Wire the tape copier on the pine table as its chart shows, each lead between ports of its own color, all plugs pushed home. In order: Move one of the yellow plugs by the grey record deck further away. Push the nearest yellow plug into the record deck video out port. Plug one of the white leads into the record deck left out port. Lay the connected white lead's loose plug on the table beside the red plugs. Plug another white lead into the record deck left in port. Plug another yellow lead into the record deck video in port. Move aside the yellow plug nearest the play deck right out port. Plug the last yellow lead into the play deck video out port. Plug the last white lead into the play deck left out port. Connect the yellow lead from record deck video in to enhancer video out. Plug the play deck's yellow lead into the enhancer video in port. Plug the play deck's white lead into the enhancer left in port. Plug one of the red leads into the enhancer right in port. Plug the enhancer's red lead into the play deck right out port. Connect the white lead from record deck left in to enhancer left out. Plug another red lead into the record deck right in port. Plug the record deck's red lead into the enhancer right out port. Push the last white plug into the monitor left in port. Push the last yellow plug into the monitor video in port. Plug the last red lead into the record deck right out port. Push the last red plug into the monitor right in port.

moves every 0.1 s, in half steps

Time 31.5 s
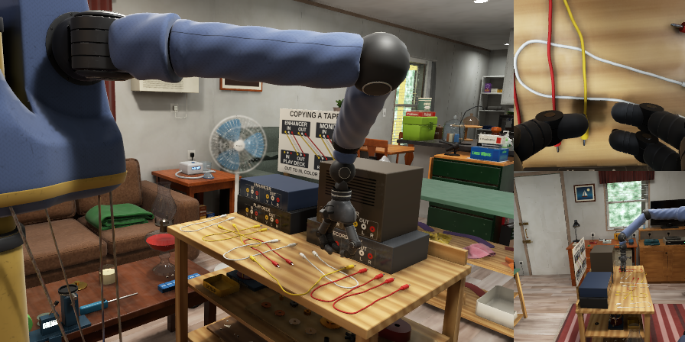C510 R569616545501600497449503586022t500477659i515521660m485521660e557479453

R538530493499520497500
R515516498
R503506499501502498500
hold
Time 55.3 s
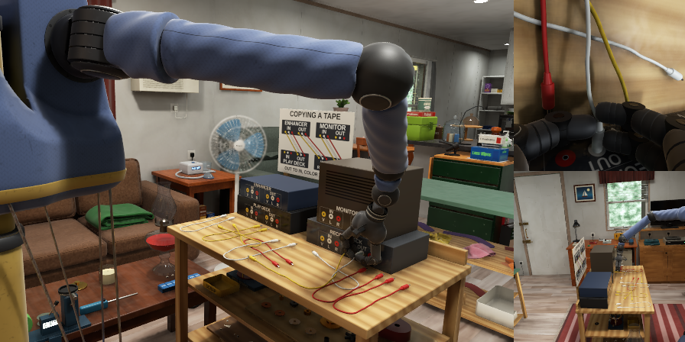C510 R582621554483590540440458568001t500486658i515505659m485513660e553486435

hold
hold
hold
hold
hold
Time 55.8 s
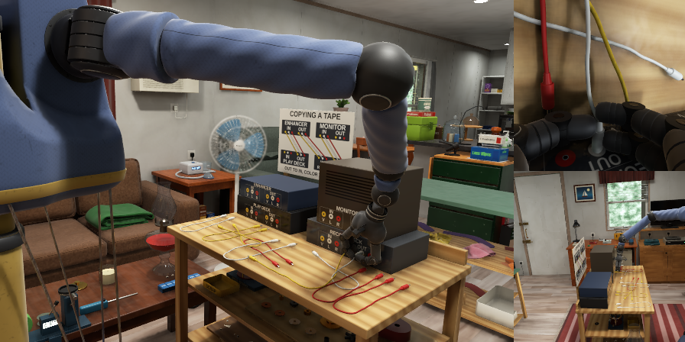C510 R582621554484590541440458568001t500486658i515505659m485513660e553486435

R501496504
R496496501
Rt500508495i500497497m500494496
R496498501t500498499i500508500m500502499
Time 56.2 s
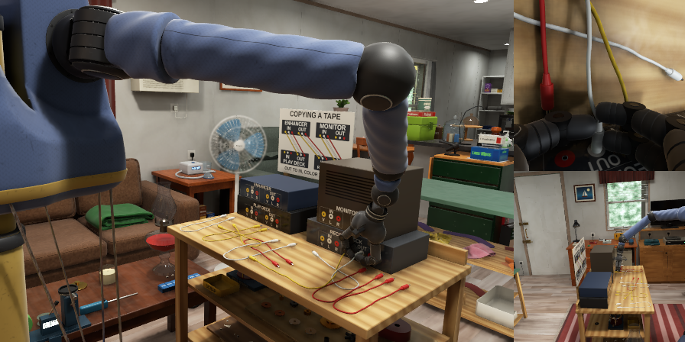C510 R582621554484590541440458568002t500485658i515506659m485513660e553485435

Rt500492501i500512500m500508500
Rt500491502i500515501m500508501
R498498499t500493502
Rt500498500i500506501
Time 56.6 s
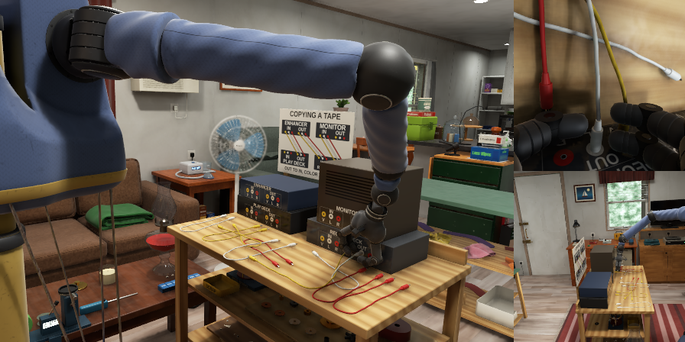C510 R582620554484590541439458568022t500476659i515521660m485521660e553485435

Ri500501500
R496500499
hold
R495496496
R490482486
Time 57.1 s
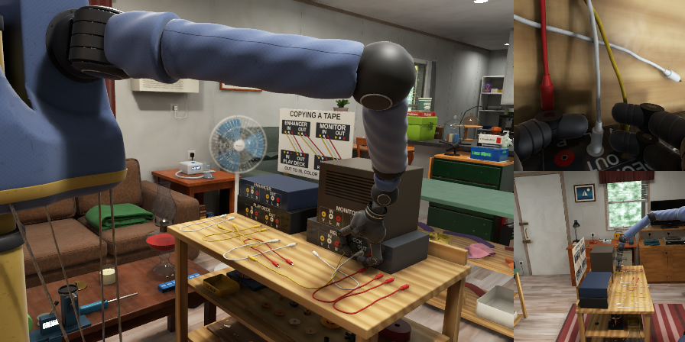C510 R582620554483590541439458568022t500477658i515521660m485521660e553485434

R480466477499496497500
R458456487491482495500
R432456510484468491500
R421472532477452487500e521472575
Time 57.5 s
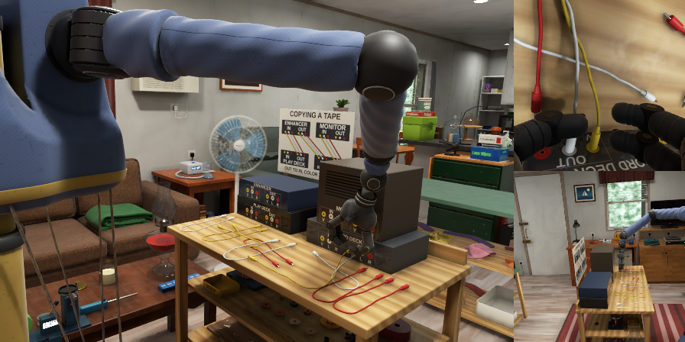C510 R571611552483593531427467559022t500477658i515521660m485521660e552481432

R422490543474440482500e528474611
R431498554474436477500e525476629
R441502557474438475500e520478640
R448516559479442475500
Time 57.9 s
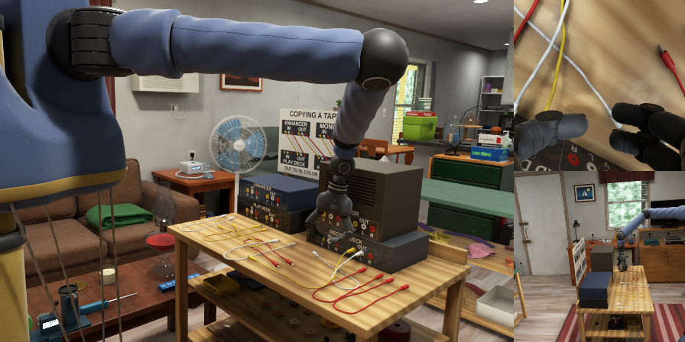C510 R558611563490599508404488524022t500477658i515521660m485521660e557476456

R457536558483448474500
R471548541489466482500
R485540527495484490500
R493526508499494497500
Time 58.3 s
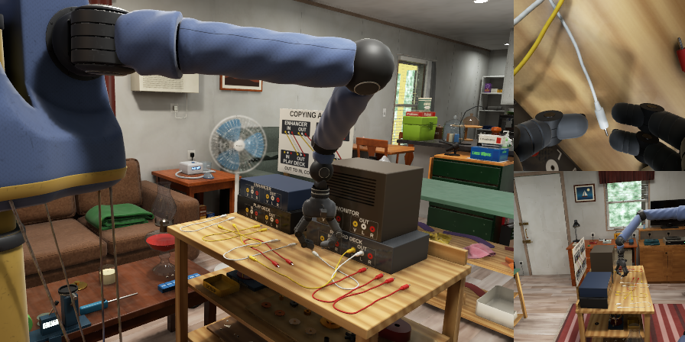C510 R554619570500600500400500504022t500477658i515521660m485521660e558478476

hold
hold
R497498501501500498500
hold
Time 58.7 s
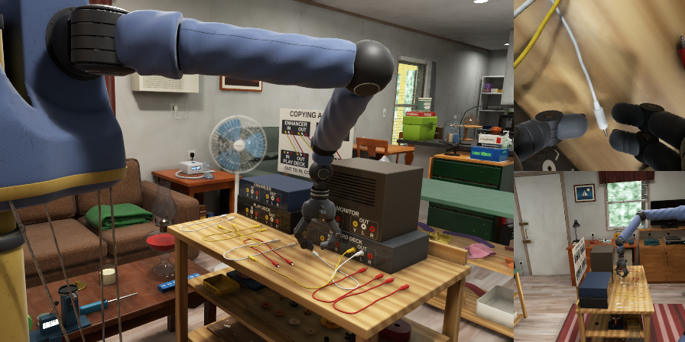C510 R554620571500600501400500503022t500477658i515521660m485521660e557479477

hold
hold
R497504497
R497510497499500497500
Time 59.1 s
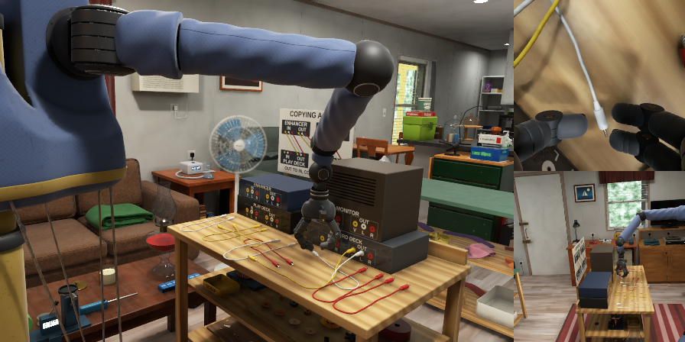C510 R554621570501600500400501503022t500477658i515521660m485521660e557479477

R499512497499500496500
R498512499499500496500
R498512499
R496510499499500497500
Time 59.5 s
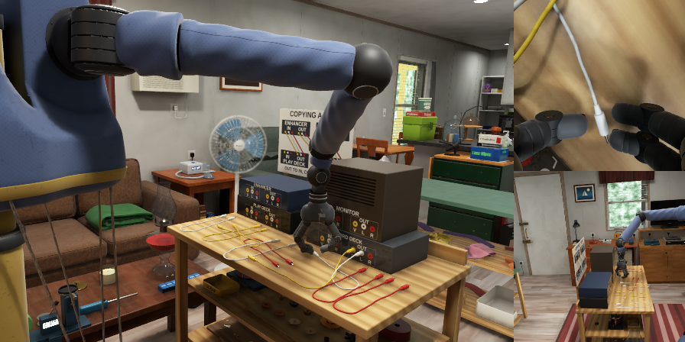C510 R554623570503600500400503503022t500477658i515521660m485521660e557480478

R496510499
R496512499
R498512499
R498512499
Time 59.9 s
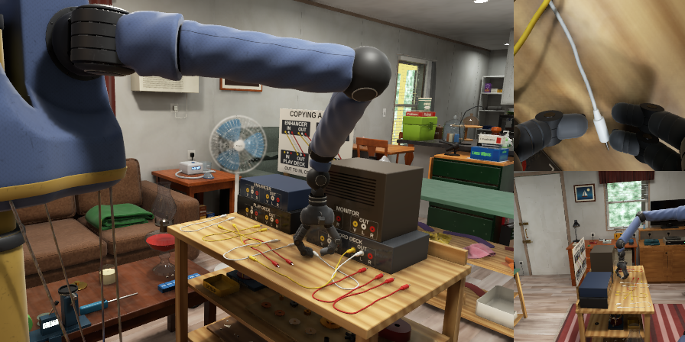C510 R554626570503600499400503503022t500477658i515521660m485521660e557482479

R497510501
R497510501
R498500499
R498498499
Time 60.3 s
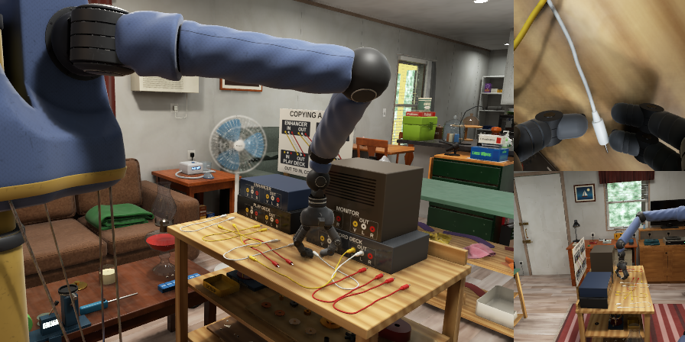C510 R554627570503600499400503503022t500477658i515521660m485521660e557482479

hold
hold
hold
hold
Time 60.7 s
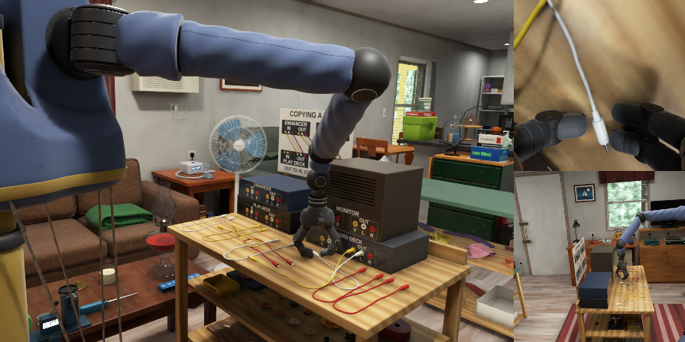C510 R554627570503600499400503503022t500477658i515521660m485521660e557482479

Rt500505500i500495500m500495500
hold
Rt500505500i500495500m500495500
R498498499t500503500i500495500m500495500
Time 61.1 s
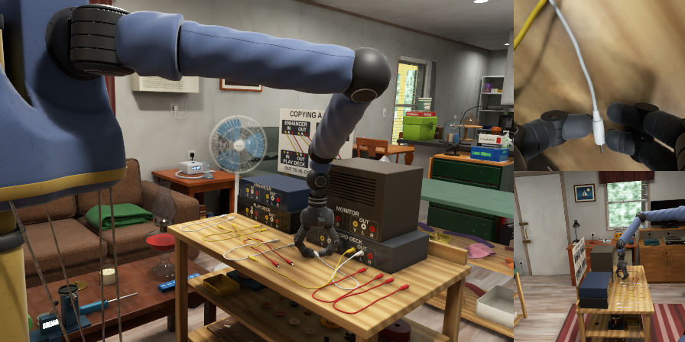C510 R554627570503600499400503503012t500482659i515516660m485516660e557482479

Rt500503500i500495500m500495500
Rt500503500i500495500m500495500
Rt500499500i500495500m500498500
Ri500495500m500501500
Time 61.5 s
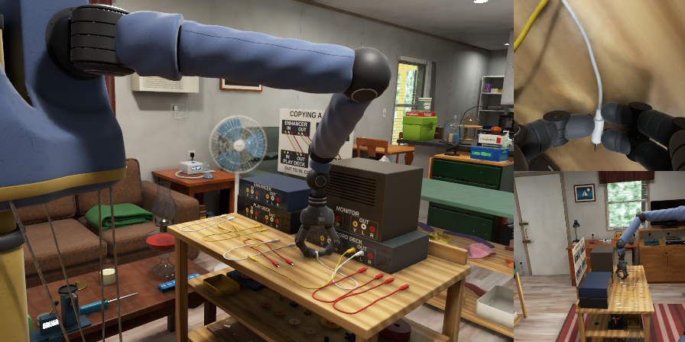C510 R554626570503600499400503503006t500483659i515510660m485513660e557482479

Rt500501499i500500499m500499499
Rt500504498i500500499m500497499
Ri500500499
Rm500497499
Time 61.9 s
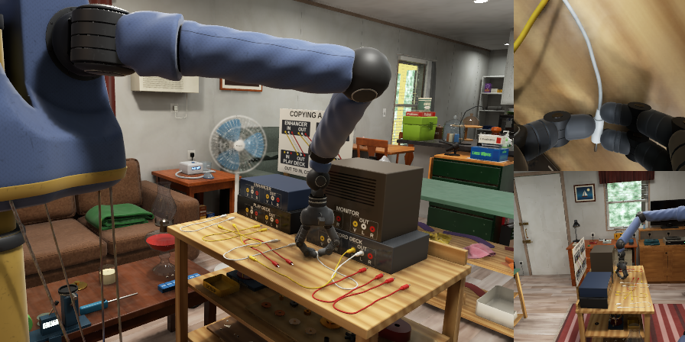C510 R554626570503600499400503503004t500484658i515510659m485512660e557482479

Ri500498499
hold
Rm500497499
hold
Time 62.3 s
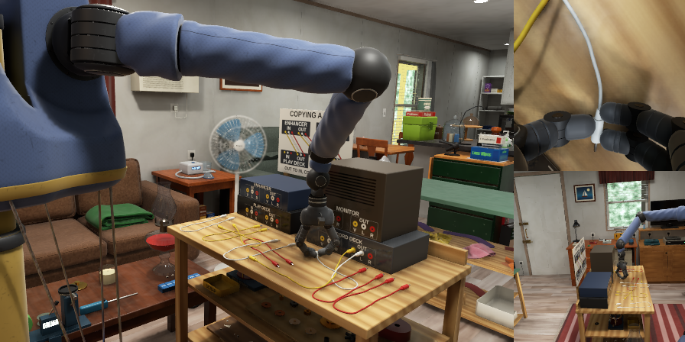C510 R554626570503600499400503503004t500485658i515510659m485512660e557482479

hold
R496484499500498500500
R493470496500494500500t500503499i500498499
R484472483502484501500i500497499m500497498
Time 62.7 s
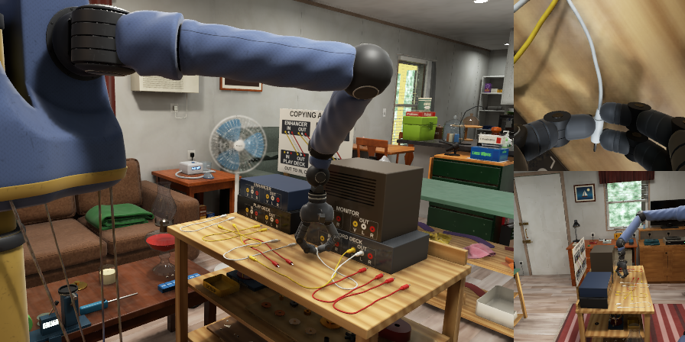C510 R553622570503600500400503499004t500485658i515510659m485511660e557480478

R474484469500472500500t500504499m500496498
R470492461500466500500
R471496464500464500500t500505498i500496498m500495498
R471500464499464502500e501488471
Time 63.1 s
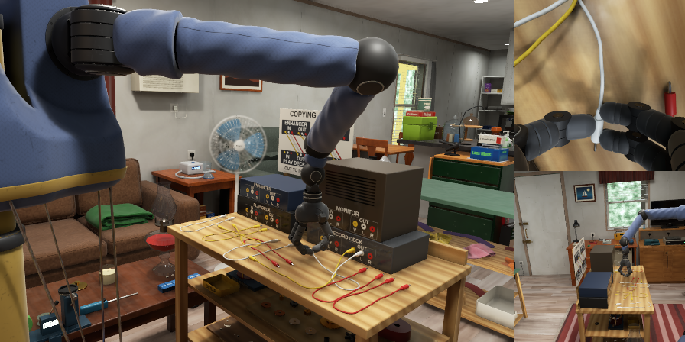C510 R547621562503600501403503474003t500485659i515510660m485511660e558478470

R471500466499464502500t500506497i500494497m500494497e501486471
R471500464499464502500e500490466
R471500464499464502500t500507497e499492468
R469500463499464502500
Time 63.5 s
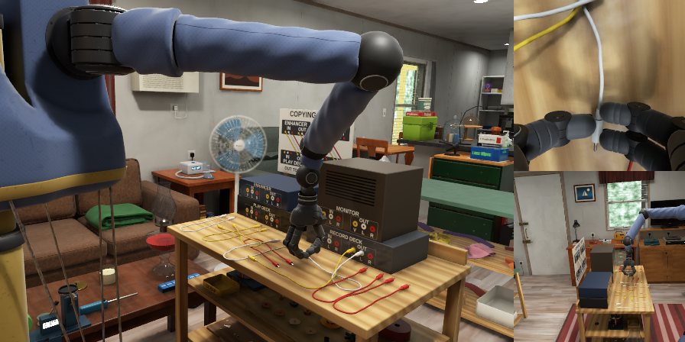C510 R542621555502600501412502452003t500485659i515509660m485511660e558476464

R469500463499464502500t500508496i500493496m500493496
R471500464499466502500
R471500464497466501500
R469500463497464501500
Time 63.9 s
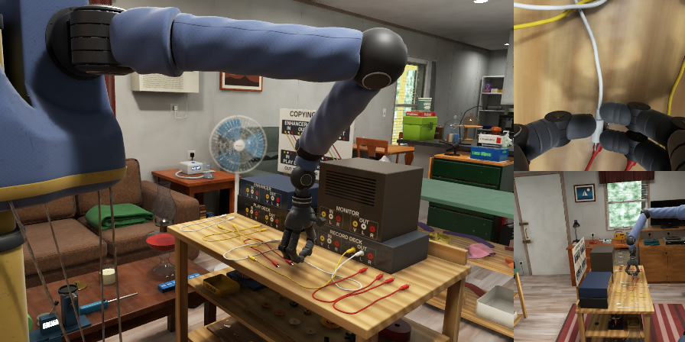C510 R536620546500600501430501428003t500485659i515509660m485511660e557475458

R471502466500464500500e497502463
R471504466500464500500e495516456
R473508466499468502500
R480520475497478501500
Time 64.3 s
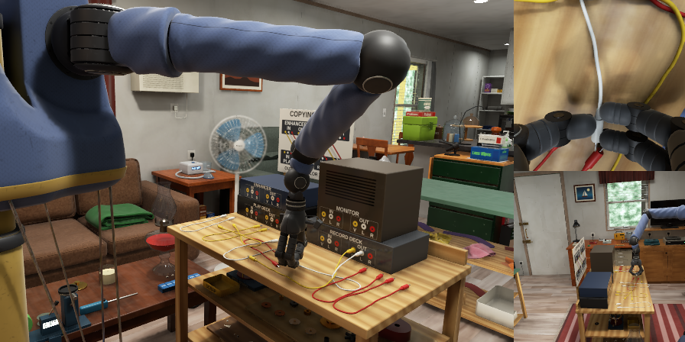C510 R530622539499600501450500413003t500485659i515509660m485511660e556478451

R489528488500488500500
R495520496
hold
hold
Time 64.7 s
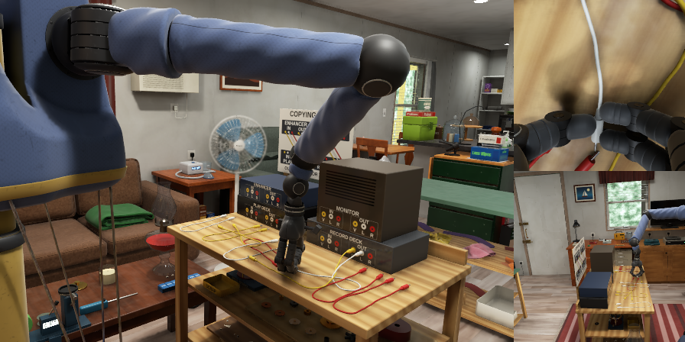C510 R530625538499600501453500412003t500485659i515509660m485511660e556480451

R496500499
R498502499
R498506499498500499500
R498510499
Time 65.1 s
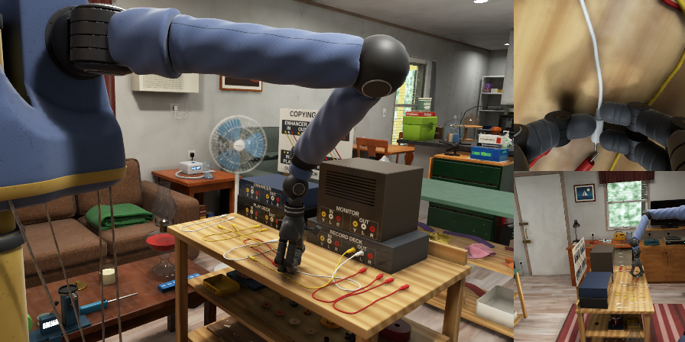C510 R530626538499600500453500412003t500485659i515509660m485511660e556480451

R498512499
R498500499
R498498499
hold
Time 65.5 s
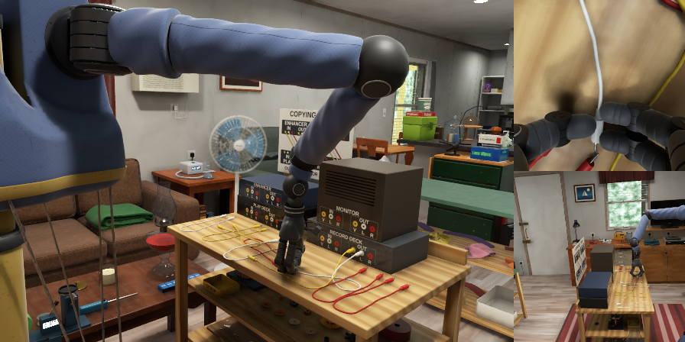C510 R530626538500600500453500412002t500485659i515509660m485511660e556480451

hold
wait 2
Rt500506497i500496498m500495498
Rt500502499i500499499m500498499
Rt500499500i500501500m500501500
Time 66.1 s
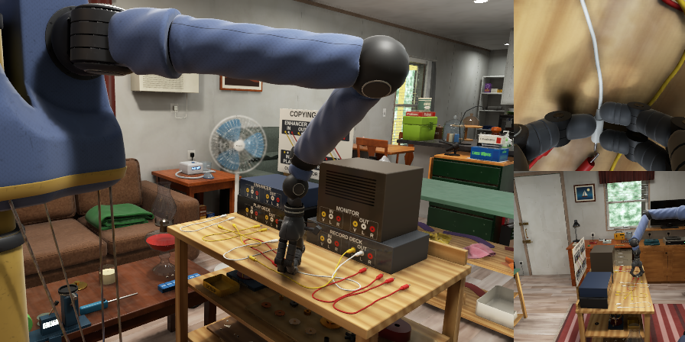C510 R530626538500600500453500412003t500485659i515509660m485511660e556480452

Rt500497500i500502500m500502500
Rt500496500i500504500m500504500
Rt500495500i500506500m500505500
Rt500494500i500510500m500508500
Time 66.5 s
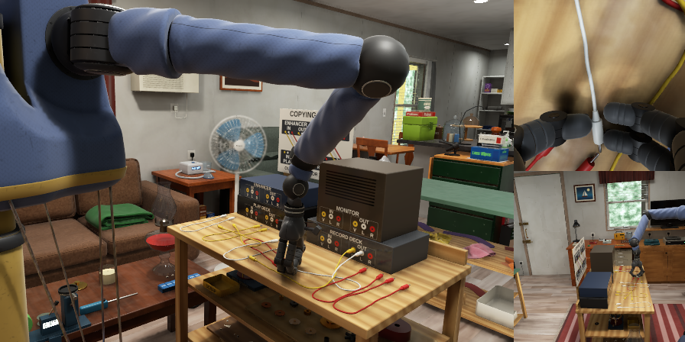C510 R530626538500600500453500412013t500480659i515515660m485516660e556480451

Rt500496500
hold
hold
hold
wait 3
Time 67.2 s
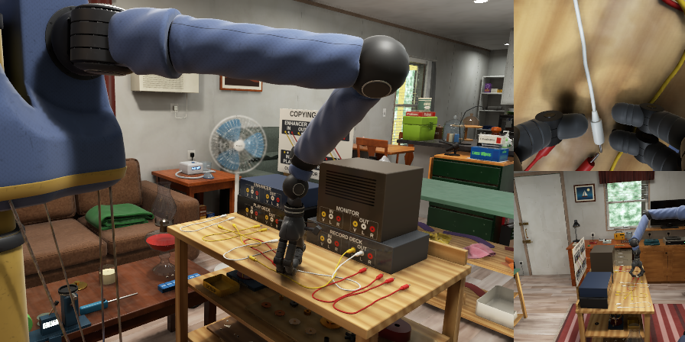C510 R530626538500600500453500412022t500477659i515521660m485521660e556480451

R497478503
R497454510501504498500
R499440531501520498500
R501442552500538500500
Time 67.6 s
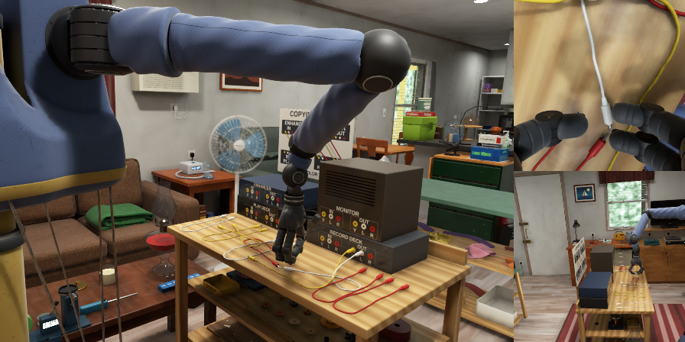C510 R530616543500600501445501417022t500477659i515521660m485521660e556477451

R502462561499554502500e504486547
R502484561498564499500e504494554
R501496557498568499500e503502551
R500502554500568500500e502506547
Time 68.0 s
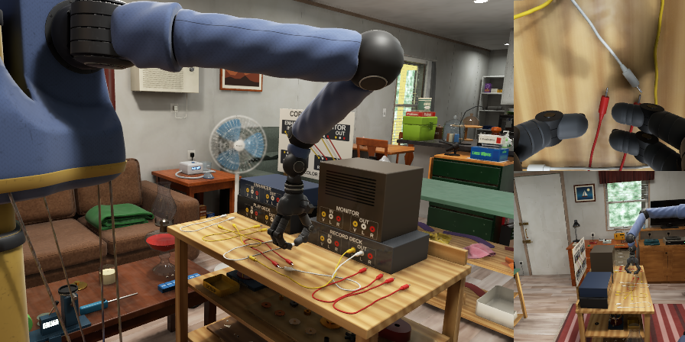C510 R531612554500600500416500446022t500477659i515521660m485521660e557476462

R501502552500568500500e502512542
R502498553501568498500e502510542
R502498555501568498500e500506546
R502500555500568500500
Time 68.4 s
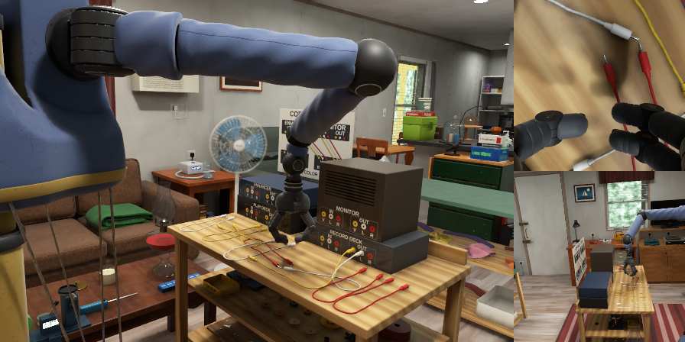C510 R531613565500600500400500494022t500477659i515521660m485521660e558479473

R503496557500568500500
R501502552500568500500
R500500554501568498500
R500502554501568498500e495514544
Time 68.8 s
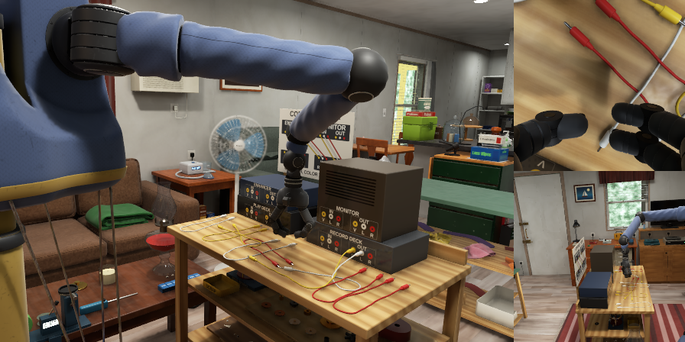C510 R532613579500600499413500549022t500477659i515521660m485521660e557482483

R502514555500566500500e492516552
R502526555500560500500e490524551
R501534544501544498500e491526543
R499534531501528498500
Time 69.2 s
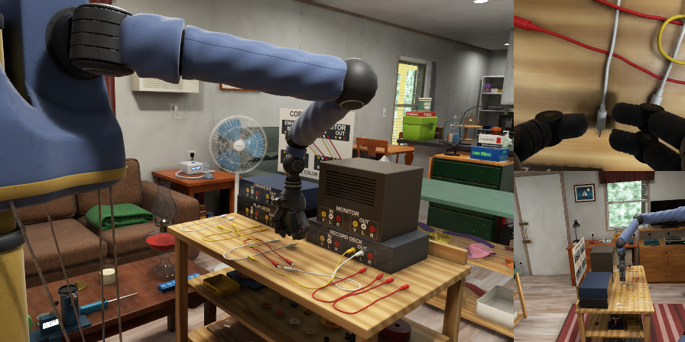C510 R533619589500600499439501579022t500477659i515521660m485521660e555487494

R498522514
R499506504503504499500
R498498499
hold
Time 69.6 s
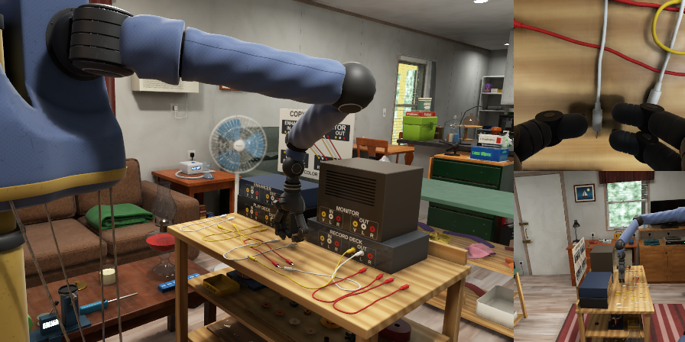C510 R533620591500600500442500581022t500477659i515521660m485521660e554489495

hold
hold
R499510497500498500500
R499520496500496500500
R499526496500496500500
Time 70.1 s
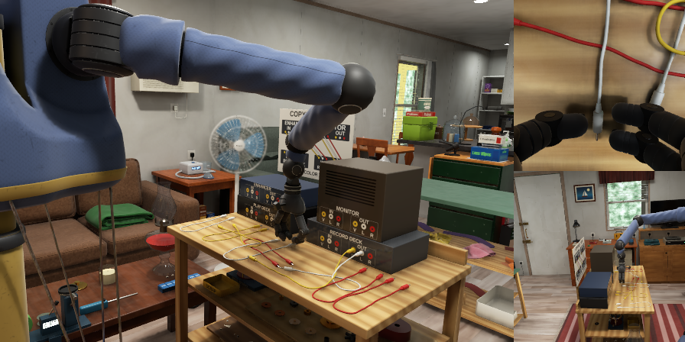C510 R533622590500600499440500580022t500477659i515521660m485521660e554490495

R499524497t500506500i500496500m500495500
R498520499t500507500i500495500
R497514501i500495500m500495500
Rt500504500i500495500m500495500
